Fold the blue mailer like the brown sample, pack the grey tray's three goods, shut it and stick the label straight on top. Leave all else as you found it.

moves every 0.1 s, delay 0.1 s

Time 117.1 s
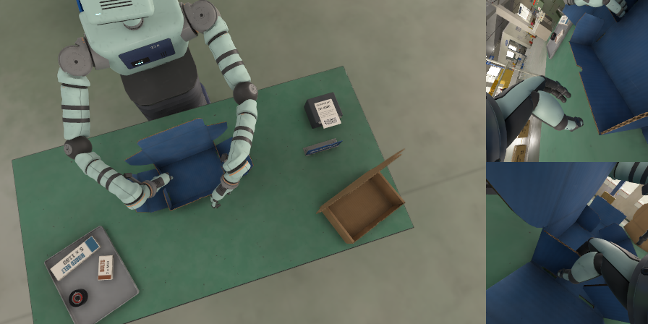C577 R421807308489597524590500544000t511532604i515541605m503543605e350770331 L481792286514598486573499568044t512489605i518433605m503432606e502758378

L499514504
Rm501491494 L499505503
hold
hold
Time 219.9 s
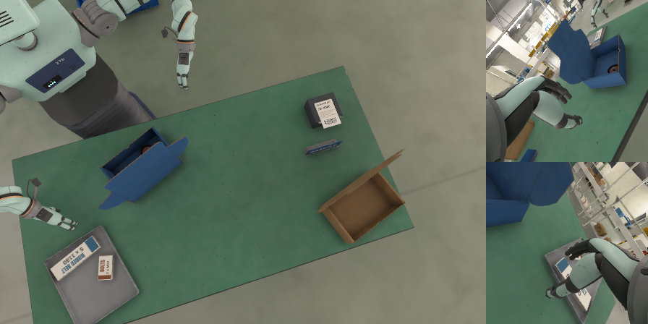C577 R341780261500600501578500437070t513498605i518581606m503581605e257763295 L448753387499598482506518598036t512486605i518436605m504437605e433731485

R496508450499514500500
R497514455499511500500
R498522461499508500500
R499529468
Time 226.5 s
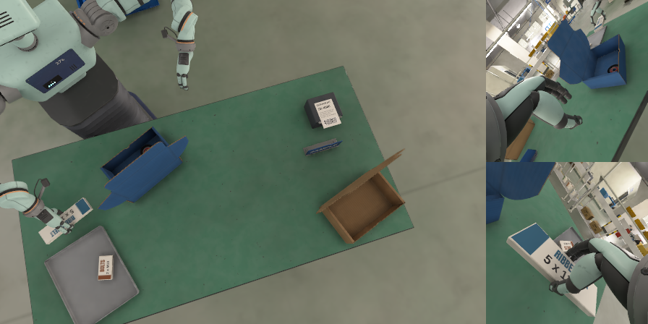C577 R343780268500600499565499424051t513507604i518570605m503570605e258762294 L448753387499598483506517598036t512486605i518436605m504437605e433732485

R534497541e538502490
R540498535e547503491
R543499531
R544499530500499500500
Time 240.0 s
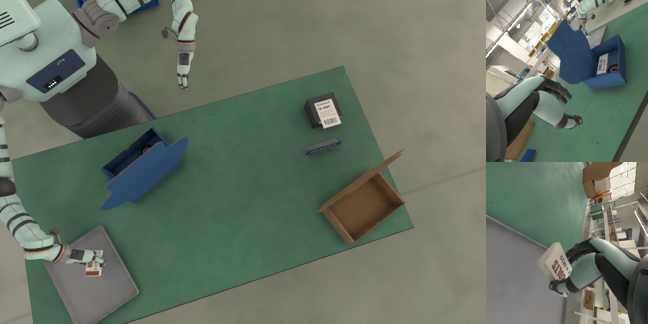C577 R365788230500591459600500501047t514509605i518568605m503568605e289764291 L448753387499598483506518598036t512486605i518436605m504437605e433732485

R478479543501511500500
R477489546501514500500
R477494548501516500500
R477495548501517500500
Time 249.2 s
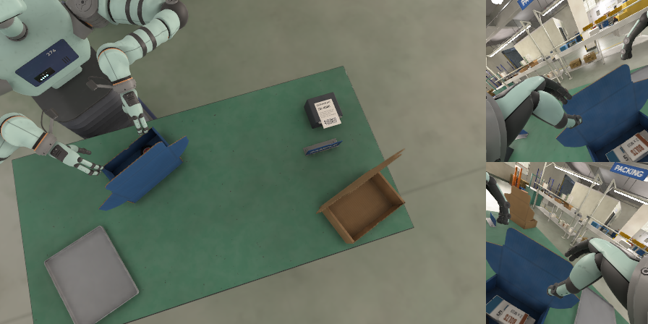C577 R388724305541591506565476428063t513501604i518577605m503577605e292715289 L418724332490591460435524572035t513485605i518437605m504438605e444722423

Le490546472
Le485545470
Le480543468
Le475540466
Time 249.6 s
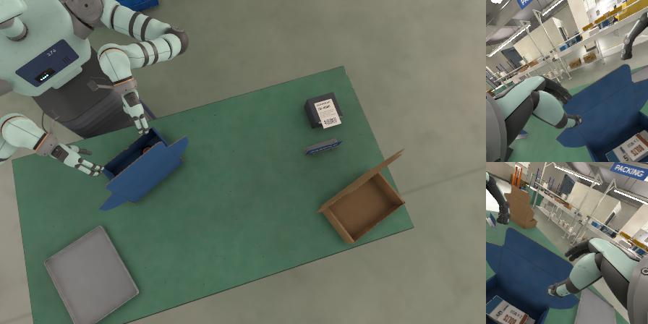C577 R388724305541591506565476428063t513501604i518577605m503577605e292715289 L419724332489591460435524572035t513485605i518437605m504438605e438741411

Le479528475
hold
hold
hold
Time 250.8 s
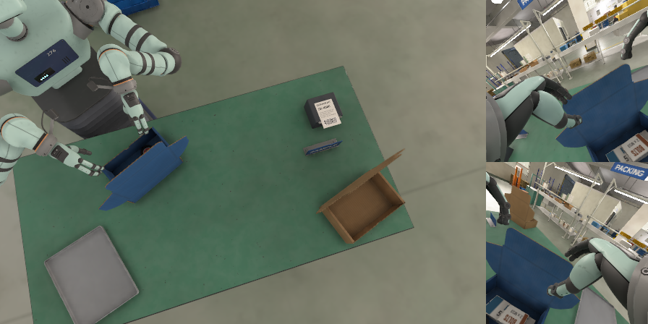C577 R388724305541591507565476428063t513501604i518577605m503577605e305737292 L419724331490591460435524572035t513485605i518437605m504438605e433748405

Re533537522
Re523524517
hold
hold
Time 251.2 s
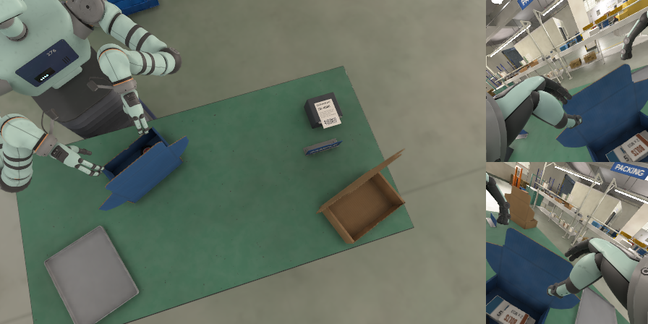C577 R388724305541591507565476428063t513501604i518577605m503577605e314747298 L419724332490591460435524572035t513485605i518437605m504438605e433748405

R505499494499500500500t500502500i500498500m500498500 L504500493
R513500486t500508500i500492500m500493500 L510501485
R516502483t500512500i500488500m500488500 L513501481
R516502483t500512500i500488500m500488500 L513501481e491503488
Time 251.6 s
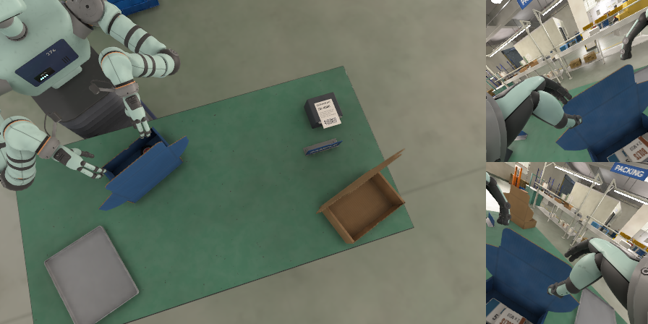C577 R391724302541591506565476428058t513504604i517574605m503575605e316748299 L421725328489591460435524572035t513485605i518437605m504438605e432749403

R515503484499500500500t500503500i500498500m500499500 L513503482e491504489
R514505485t500507499i500496499m500498499 L511505483500499499500
R509509491t500502500i500498500m500497500 L506510490
R502514497t500501500m500498500 L502514497
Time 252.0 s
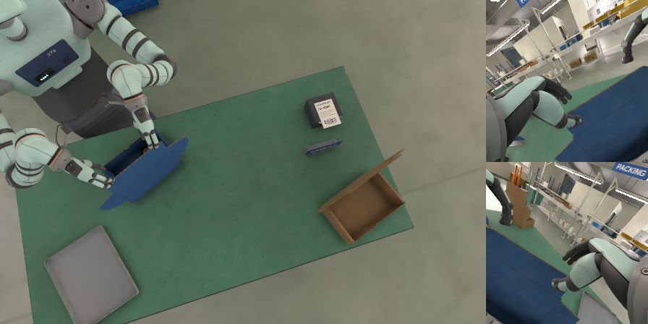C577 R399727294540591506565476428040t513514604i518565605m503567605e318749301 L427727319490591461435524572035t513485605i518437605m504438605e428750399

R499516501t500504500i500495500m500497500 L500516501
R499515501t500501500i500499500m500499500 L499515502
R499508501t500505500i500497500m500498500 L499508501
R499502501t500499500i500502500m500499500
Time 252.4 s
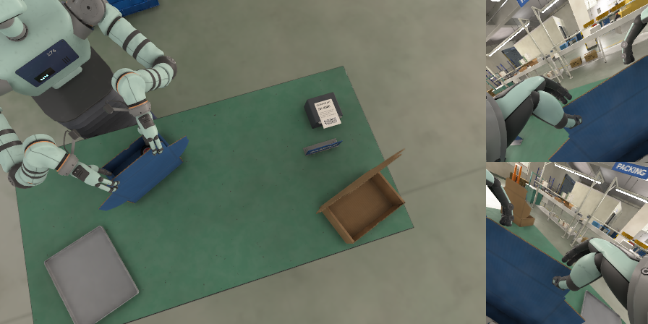C577 R399734293540591505565476428032t513517604i517561605m503563605e316755302 L428734318490591461435524572035t513485605i518437605m504438605e428755402

L499499501
hold
Rt500503500i500497500m500497500 Lt500497499i500502500m500502500
Rt500505500i500496500m500495500 Lt500494499i500504500m500504500
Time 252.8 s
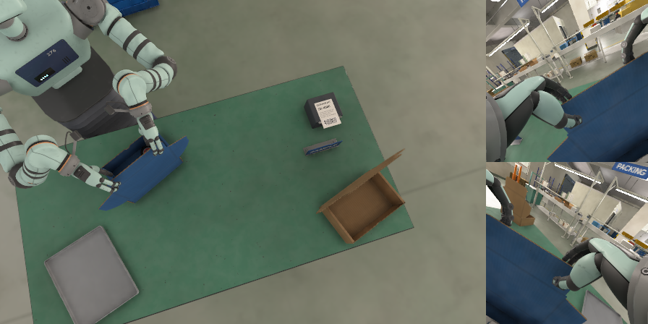C577 R399735293540591505565476428032t513517604i517561605m503561605e316755302 L428735318490591461435524572034t513484605i518438605m504438605e428755402

Ri500496500m500495500 Lt500495500i500504500m500504500
Rt500504500i500496500m500495500 Lt500496500i500504500m500504500
Rt500504500i500496500m500495500 Lt500497500i500504500m500504500
Rt500504500i500496500m500495500 Lt500496500i500504500m500504500
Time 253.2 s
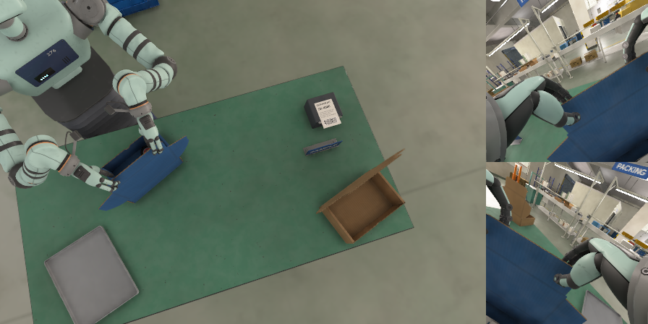C577 R399735293540591505565476428020t513523604i517556605m503555605e316755302 L428735318490591461435524572023t513479604i518443605m504443605e428755402

Rt500504500i500496500m500495500 Li500504500m500504500
Rt500504500i500495500m500495500 Lt500497500i500504500m500504500
Rt500504500i500495500m500495500 Lt500496500i500505500m500504500
Rt500504500i500495500m500495500 Lt500496500i500505500m500505500
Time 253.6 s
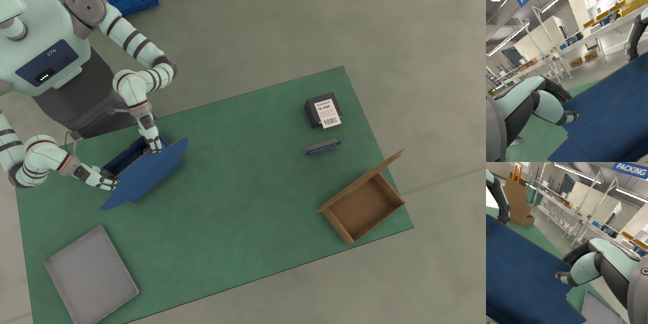C577 R399735293540591505565476428010t513527604i517551605m503549605e316755302 L428735318490591461435524572014t513475604i518448605m504448605e428755402

Rt500504500i500495500m500495500 Lt500496500i500505500m500505500
Rt500504500i500495500m500495500 Lt500496500i500505500m500505500
Rt499504500i500495500m500496500 Lt500496500i500505500m500505500
Rt499505500i500495500m500499500 Lt500496500i500505500m500505500
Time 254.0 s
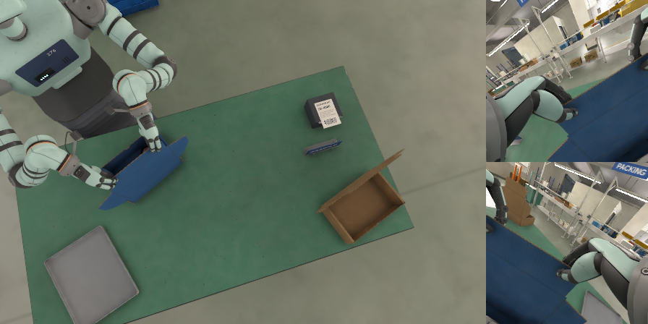C577 R399735293540591505565476428001t513531605i517546606m503544606e316755302 L428735318490591461435524572004t513470604i518453605m504453605e428755402

Rt501510496i500494497m501496497 Lt500496500i500504500m500504500
Rt502520490i499487493m501492495 Lt500495498i500504498m500501499
Rt504528485i498482490m501490494 Lt501484494i499511495m500504497
Rt503526486 Lt503475487i498517491m500507495
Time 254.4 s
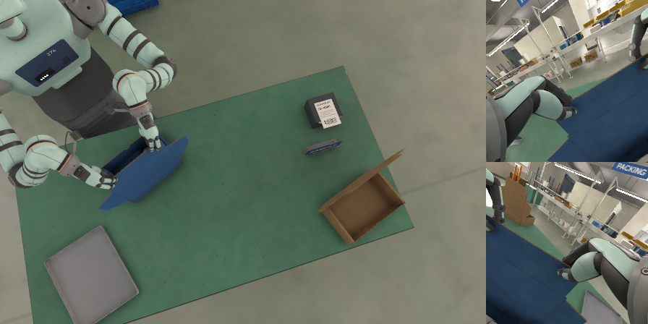C577 R399735293540591505565476428000t513534604i518544605m504543605e316755302 L428735318490591461435524572000t513468604i518456605m504456605e428755402

Rm500490495 Lt503473486i498518490m501508495
R499497502 Li498519490m501509495
hold
hold
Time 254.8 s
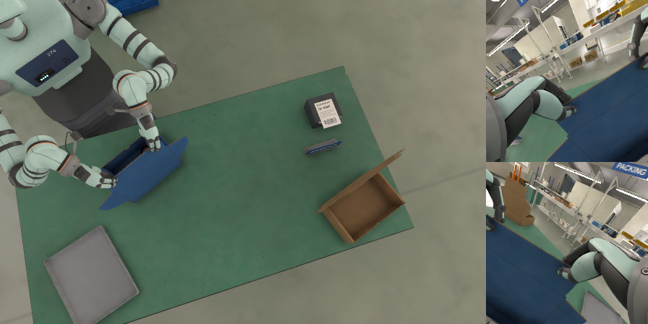C577 R399735293540591505565476428000t514534604i518544605m507543605e316755302 L428735318490591461435524572000t513466604i517457605m504457604e428755402

Rt503525487m497489494
hold
hold
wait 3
R498498502499500499500e502504503 L499498502499500500500
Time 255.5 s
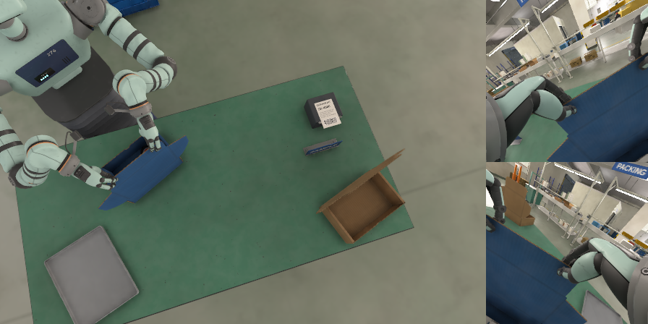C577 R400735293540591505565476428000t513534604i518544605m503543605e316755302 L428735318490591461435524572000t513466604i517457605m504457604e428755402

R495498505496500496500 L496499505495500496500
R492499509491500492500 L492499509491500492500
R490500512488500489500 L490500512489500489500
R489501513487500488500 L489501513487500488500
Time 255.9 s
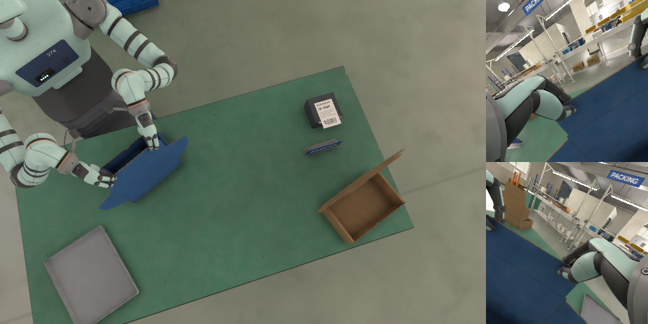C577 R398735295548588497562464431000t513534604i518544605m503543605e312762303 L426735320497588452437536569000t513466604i517456605m504457604e427761406

R489503512487500488500 L489503512487500488500
R490506512487500488500 L490506512487500488500
R490509511487500488500 L490509511486500488500
R491511510487499488500 L491511510487500488500
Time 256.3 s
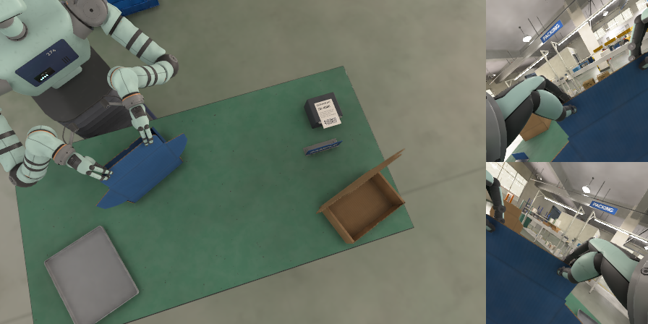C577 R393736300563575480553440440000t514534603i518544605m503543605e303772306 L422736325513575435446560559000t514466603i517456605m504457605e425772416

R494514507487499488500 L494514507487500488500
R496517504487500488500 L496517504487500488500
R497520503487501489500 L497519504487500488500t502476488i499521489
R497519503487500488500 L497519504487500488500
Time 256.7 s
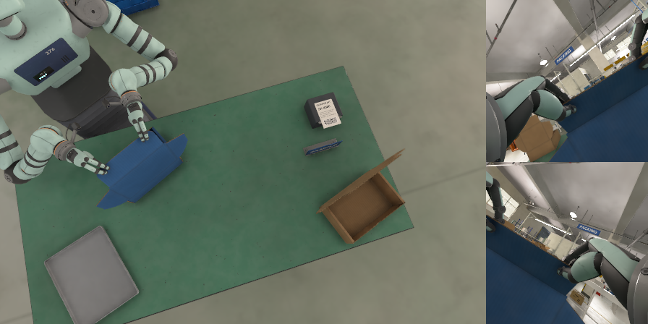C577 R390740303575559469542422453000t514534603i518544605m503543605e293779310 L419740328524559423457577547000t513465603i517456605m504456605e423779425

R496518504487500488500e474519517 L497518505487500488500
R496517504487500489500 L496517505488500488500
R498512503492500493500 L497512503493500492500i499518490
hold
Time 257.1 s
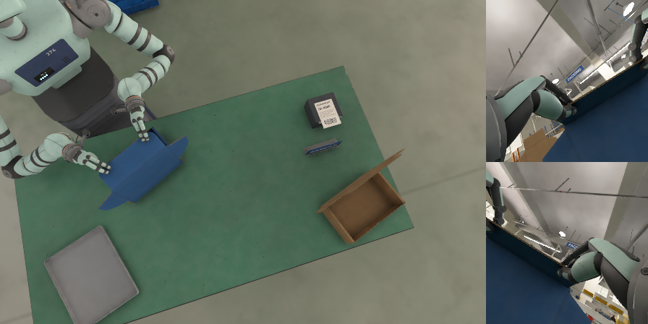C577 R389747305584536458526407472000t513533604i518542604m503543605e282789319 L417747330533536413474592529000t513467604i517458605m504456605e415789438

R501502499t505527486i498485492 Lt504473486
L502501499500500501500
L501501500
hold
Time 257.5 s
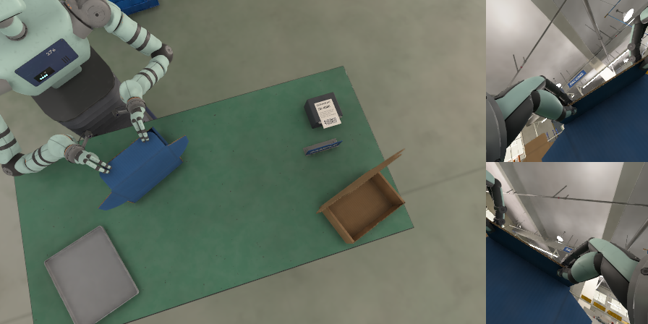C577 R389747305584534458524407473000t513533604i517542604m503543605e282789319 L417747330533535412475593528000t512467604i517458605m504457604e415789438

Rt503521490i499488494m501492495 Lt503479491i499513494m500507497
R500503500t501507498i500496499m501497499 L500503501t501493497i500505498m500502499
R499506501501500501500t500499500i500501500m500501500 L499505501t500501500i500499500m500499500
R500508501502500502500t500499500i499502500 L498508501502500501500t500501500m500499500
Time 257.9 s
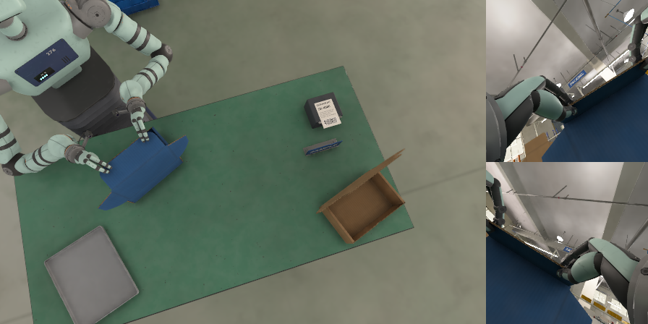C577 R388748305584534458525407473000t513531605i518543605m503544605e281790320 L417749330533535412475593528000t513469604i518457605m504456605e414790439

R501510500503500503500t500499500i500502500m500502500 L499510500503500503500t500501500i500498500m500498500
R502513499505500504500t501499499i500503500m500502500 L501512498505500505500t500501500i500498500m500498500
R503515497506500505500t501496499i500507500m500507500 L502514497506500506500t500505500i500493500m500495500
R503516496507500506500t501490499i500512500m500512499 L503515497506500505500t501510499i500486499m500489499e504497500
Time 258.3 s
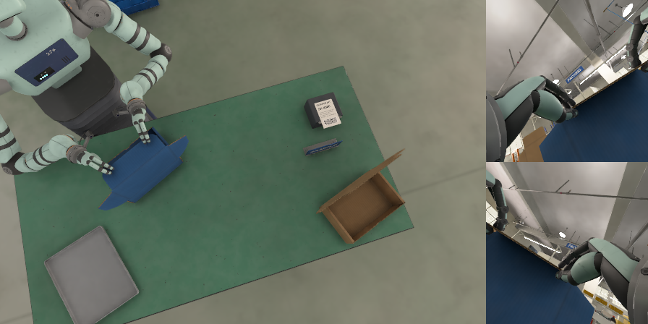C577 R389753305582540460529409469007t512527605i518545605m503549606e281790320 L417753330532541414471590532007t512472605i518454605m504451605e414790439

R503516496507500506500t501485499i500515500m501516498 L503516497506500505500t501515499i500484500m499484499
R503515497506500506500t500488500i500512501m501514498 L503515497506500506500t501511500m499486499
R502513498505500505500t500496501m501509499 L501513498506500505500t500504500m499491499
R499506501 L499506501
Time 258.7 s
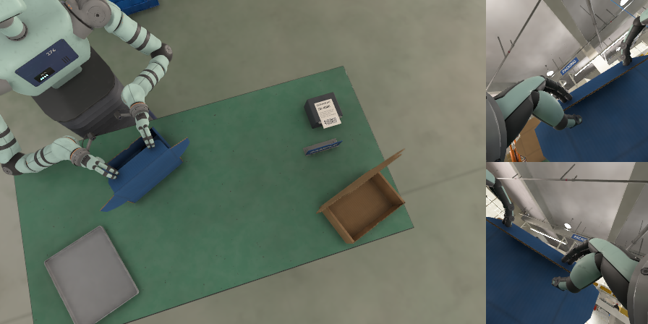C577 R390760304579550464536415461038t513514604i518561605m503568604e281790320 L418760329528551418464584540038t513485604i518438605m504432604e414790439

R496498505m501499500e498499499 L496498505m499501500
R492490510499500499500m500496501e497499499 L492490510499500500500m499504500
R489483513t500501500m500495501 L489483513498500499500m499506500
R489477512499500499500m500494501 L490477511498500498500m500507500
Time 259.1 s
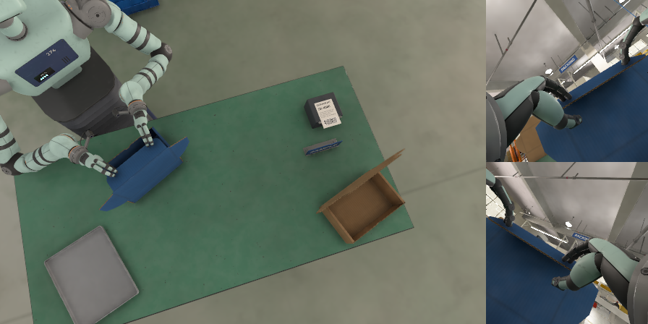C577 R387758307578551464536416460037t513515605i518562606m504568605e279790320 L415758332528551419464584540037t513484604i518437605m503432604e414790441

R492473508499500499500m500495500 L493473508m500506500
R493470504m499497500 L496469508500500500500m500504501e511491488
R490470500502499501500 L500470510501501503500m501502501e514488491
R478483489508497503500 L513484520503503508500e517486513
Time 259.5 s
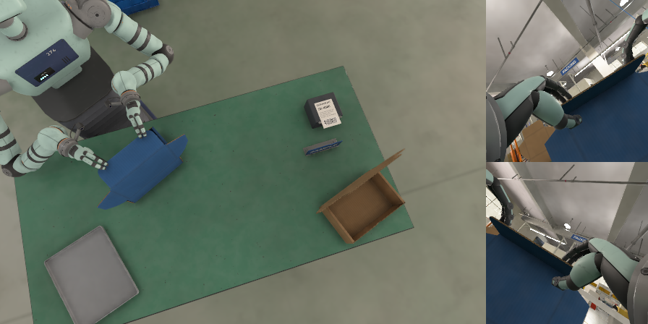C577 R383746309579551465537416460035t513516605i518563606m503563605e283787316 L414746336527551418463584541034t513484604i518437605m503437605e418787437

R466498478513496504500 L526499531505505512500e520483539
R463506473516495505500 L530506535507505515500e521478551
R467507472516494505500 L530507532507505516500e519472550
R478506472517495505500 L529506520506505516500
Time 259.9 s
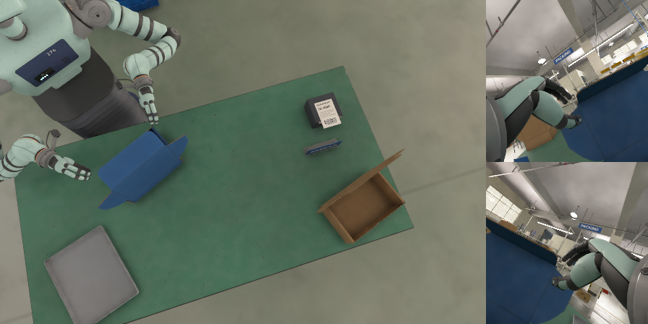C577 R369748298577562484546429446035t513516605i518563606m503563605e262777309 L425748350508563422450570551034t513484604i518437605m504438605e426777456

R489505473517495505500 L528505507506505516500
R499504473517495504500 L528504498506505517500
R504503473517495504500 L526503494505505517500
R506503474517495504500 L525503492505505516500
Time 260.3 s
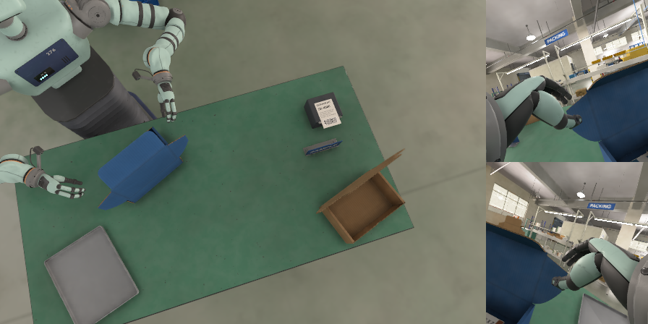C577 R367750287573568507555448434035t513516605i518563606m503563605e255764303 L437751350486568428439551561034t513484604i518437605m504438605e433765463

R506502475517495503500 L525503491505505516500
R506503475517495503500 L525502491505505516500
R506503474517496504500 L525502491505505517500
R507502474516496504500 L525503491505504517500
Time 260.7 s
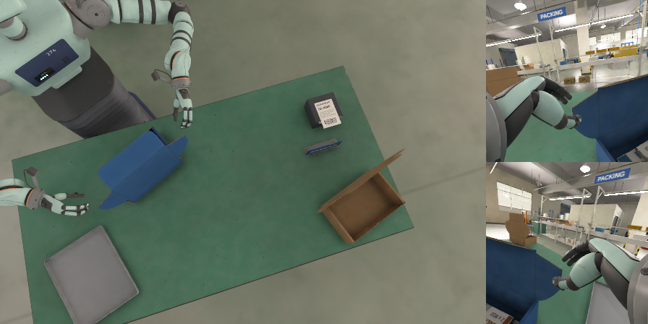C577 R370752276568567530562470428035t513516605i518563606m503563605e258754297 L448752346463567436434530569034t513484604i518437605m504438605e439754460

R507502477515496503500 L523502492505504515500
R504501487510497501500 L513501495503503509500
R500499497
R498497501500500500500
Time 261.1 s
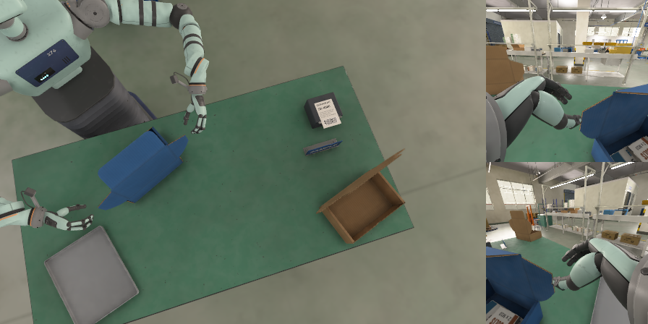C577 R372753269564563543566482427035t513516605i518563606m503563605e263752295 L454754343451564441434517573034t513484604i518437605m504438605e441752455

R498497502
hold
hold
hold
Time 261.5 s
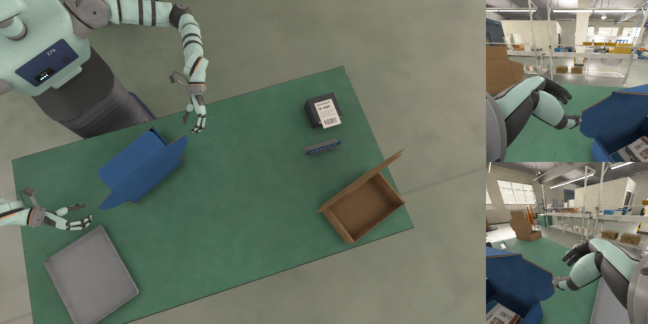C577 R372753270564564543566482427035t513516605i518563606m503563605e263752294 L454753343451564441434517573034t513484604i518437605m504438605e441752455

R500499500
R500499501 L499498501
hold
hold
hold
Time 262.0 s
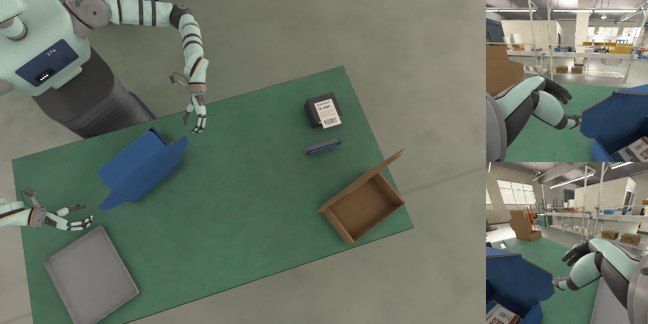C577 R372753270564564543566482427035t513516605i518563606m503563605e263752294 L454753343451564441434517573034t513484604i518437605m504438605e441752455

R505506507 L492506495500499500500
R512514513 L484514490
R514515514 L484515489500499500500
R513512511 L488512489
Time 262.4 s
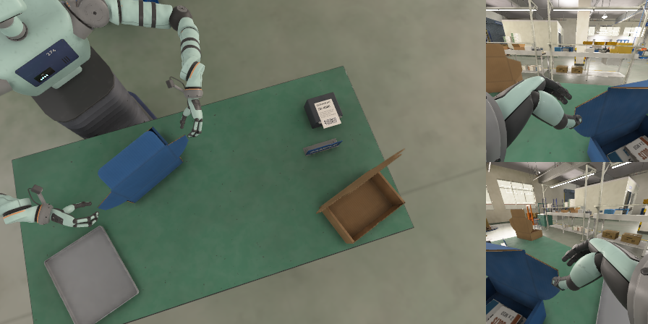C577 R377758273564564543566482427035t513516605i518563606m503563605e265755295 L449758340452564440433517572034t513484604i518437605m504438605e440755453

R512511510 L490511489
R510510509 L491510490
R506505506 L494505494
hold
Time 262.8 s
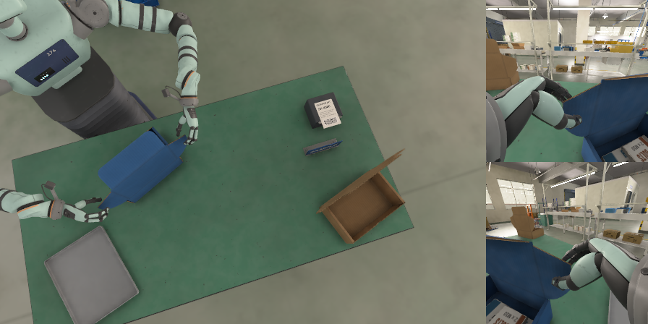C577 R381763276564564543566482427035t513516605i518563606m503563605e268758296 L446763335452564440433517572034t513484604i518437605m504438605e439758450

L498499501
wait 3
L500498501
R499498501
hold
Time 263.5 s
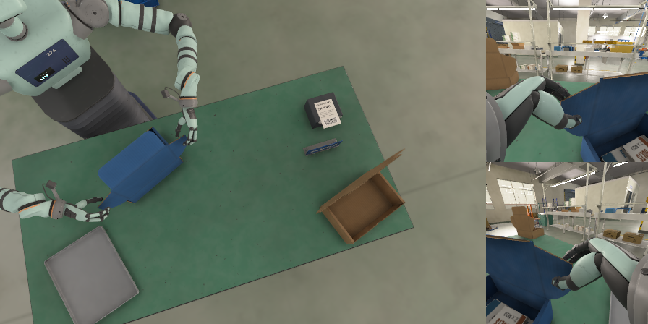C577 R381763277564564543566482427035t513516605i518563606m503563605e269758296 L446763335452564440433517572034t513484604i518437605m504438605e439758450

L499498501
hold
L499498501
Rt500505500i500494500m500495500 Lt500496500i500504500m500505500
hold
Rt500505500i500494500m500495500 Lt500496500i500504500m500505500
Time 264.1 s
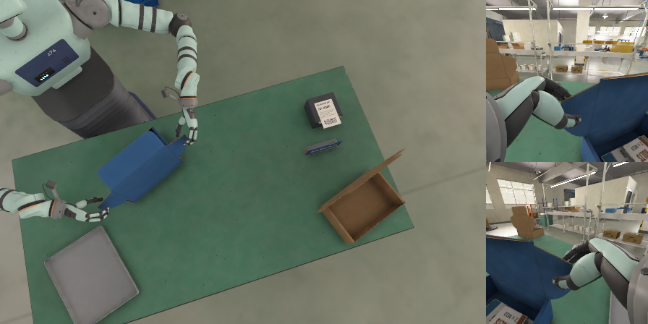C577 R381763277564564543566482427028t513519605i518558606m503560605e269758296 L446763335452564440433517572029t513482604i518440605m504441605e439758450

Rt500505500i500494500m500495501 Lt500496500i500504500m500505500
Rt499505500i500494500m500495501 Li500504500m500505500
Rt499505500i500493500m500495500 Lt500496500i500504500m500505500
Rt500505499i500493499m500493499 Lt500496500i500504500m500505500
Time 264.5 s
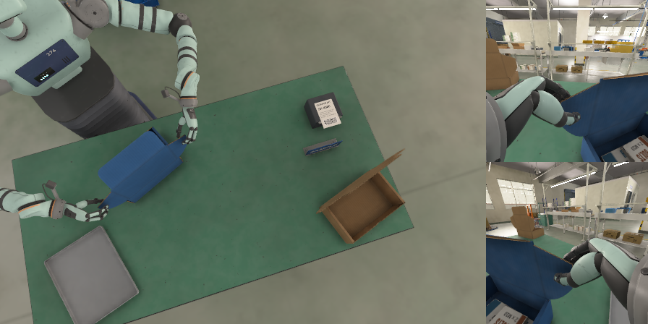C577 R381763277564564543566482427015t513524605i518551606m503554606e269758296 L446763335452564440433517572019t513478604i518445605m504447605e439758450

Rt500506500i500493500m500494500 Lt500496500i500504500m500505500
Rt500505500i500494500m500494500 Lt500496500i500504500m500505500
Rt500504500i500495500m500494500 Lt500496500i500504500m500506500
Rt500505499i500496499m500494499 Lt500496500i500504500m500506500
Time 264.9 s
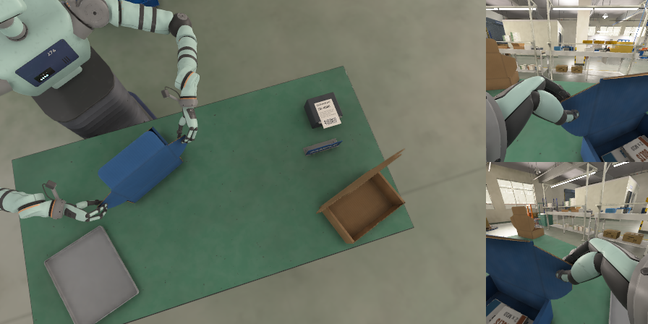C577 R381763277564563543566482427003t513530605i518545606m503546606e269758296 L446763335452564440433517572009t513473604i518450605m504453606e439758450

Rt500502499m500499499 Lt500496500i500505500
Rt501507498i499494498m500499499 Lt499496500i500505500m500501499
Rt501513495i499490496m501498498 Lt499496500i500505500
Rt502517494i498488495m501496498 Lt500495500i500505500
